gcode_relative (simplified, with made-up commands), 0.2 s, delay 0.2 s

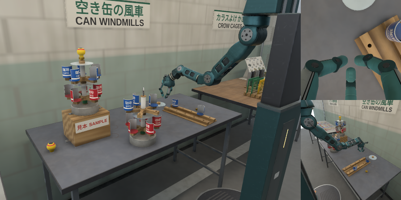R 675 55 140, 26 3 -97, -77 -60 -22, 15, tips 0 -15 153, 14 8 152, -14 8 152. Base. Camera -562 1093 643, 77 -56 -32, -58 -81 2

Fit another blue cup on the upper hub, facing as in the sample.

G91 G1 X4.5 Y-32.6 Z-6.9 A0.4 B-5.2 C-6.2 S14.9
